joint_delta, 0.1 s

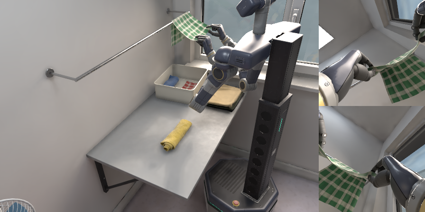R joints 5 16 23 105 120 -49 -95, 521 -240 1238, 90 41 16, -19 2 98, 0, tips 16 42 122, 16 54 124, 7 45 62, -10 43 56, -22 42 51. L joints -2 32 -66 101 -101 -66 75, 471 -57 1230, 98 9 16, 15 11 -98, 0, tips 14 -41 123, 17 -53 124, 6 -45 62, -10 -43 56, -22 -42 51. Torso joints 601. Base. Camera -543 1229 1808, 62 -55 -56, -70 -71 -7

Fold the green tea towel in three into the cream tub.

R519520489542448526590500t500508497i501492497m500499501r500500500l500500500 L462527530532540503439500t503490496i502511496m500500501r500500500l501500501 B500500500
